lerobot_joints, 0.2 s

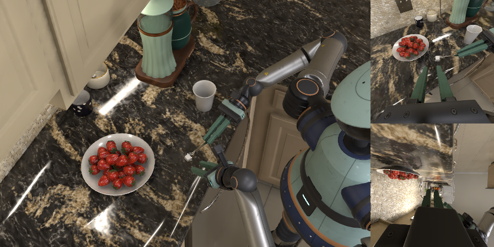R joints 97 143 -130 136 -38 23 -92, 286 -347 1031, 85 40 -35, -43 90 0, 7. L joints 70 1 -76 104 -129 62 28, 368 -222 1092, 24 -73 -64, -95 -32 0, 22. Torso joints 430. Camera 664 500 2330, -20 -57 -80, -94 35 -2
{"right_j1.pos": 96.7, "right_j2.pos": 142.8, "right_j3.pos": -129.7, "right_j4.pos": 135.8, "right_j5.pos": -37.5, "right_j6.pos": 23.4, "right_j7.pos": -91.6, "right_grip.pos": 9, "left_j1.pos": 70.3, "left_j2.pos": 1.3, "left_j3.pos": -76.2, "left_j4.pos": 103.5, "left_j5.pos": -129.1, "left_j6.pos": 61.6, "left_j7.pos": 28.2, "left_grip.pos": 28, "t1.pos": 429.6}

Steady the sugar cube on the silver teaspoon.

{"right_j1.pos": 96.7, "right_j2.pos": 142.8, "right_j3.pos": -129.6, "right_j4.pos": 135.9, "right_j5.pos": -37.6, "right_j6.pos": 23.3, "right_j7.pos": -91.6, "right_grip.pos": 0, "left_j1.pos": 71.3, "left_j2.pos": 9.7, "left_j3.pos": -73.4, "left_j4.pos": 112.6, "left_j5.pos": -124.8, "left_j6.pos": 63.8, "left_j7.pos": 27.9, "left_grip.pos": 28, "t1.pos": 429.5}
